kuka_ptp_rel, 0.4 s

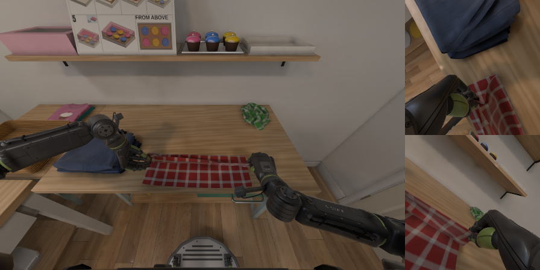R joints 26 59 -65 143 -18 -80 81, 404 -198 943, 49 -3 -87, 87 -4 49, 0, tips 14 48 124, 23 53 126, 3 50 127, -13 47 121, -28 49 109. L joints 82 65 -94 109 94 -73 144, 428 233 939, 10 -75 -65, 17 -63 75, 0, tips 16 -45 123, 23 -52 126, 5 -47 126, -12 -47 122, -28 -49 109. Torso joints 457. Base. Head 0 46. Camera 103 1 1428, 70 0 -72, 0 -100 0

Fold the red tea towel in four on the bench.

R: PTP_REL {A1 -6.85, A2 -0.25, A3 -6.01, A4 -1.35, A5 -17.64, A6 -0.04, A7 6.08}
R: GRIP(0.5)
L: PTP_REL {A1 -2.22, A2 2.16, A3 -1.24, A4 3.68, A5 -3.39, A6 2.62, A7 0.10}
